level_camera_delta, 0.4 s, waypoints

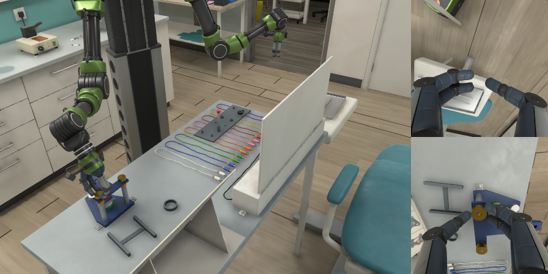R -368 771 859, -1 100 1, -83 -1 56, 25, tips 0 -24 145, 12 17 146, -12 19 146. L 371 728 1882, 0 100 -1, 34 1 94, 17, tips 0 18 130, 12 -17 131, -12 -16 130. Base. Camera 909, -2 55 83, 100 3 0

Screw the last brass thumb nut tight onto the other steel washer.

R500499499500394498495t500503501i500499501m500497501 L500500500500500500499t500499500i500500500m500500500 B500500500
